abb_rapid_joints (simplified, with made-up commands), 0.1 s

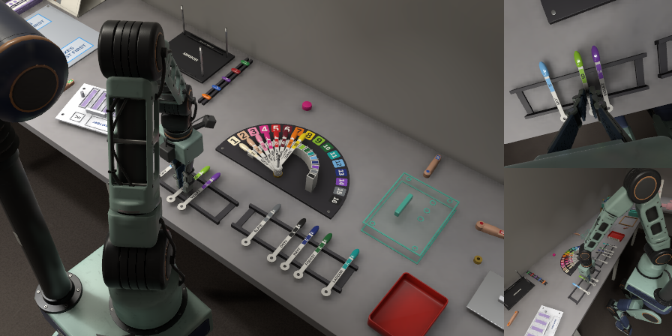R joints -41 24 -3 127 2 29 33, 328 237 30, 0 0 -100, 7 -100 0, 9. Torso joints 310. Base. Camera -277 -563 1238, 47 45 -76, 69 -72 0
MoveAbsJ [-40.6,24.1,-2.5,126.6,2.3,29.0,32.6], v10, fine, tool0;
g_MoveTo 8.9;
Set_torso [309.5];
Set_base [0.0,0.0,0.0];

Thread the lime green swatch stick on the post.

MoveAbsJ [-40.7,23.2,-2.6,126.6,2.2,29.9,32.6], v40, fine, tool0;
g_MoveTo 0.1;
Set_base [0.0,0.1,0.0];
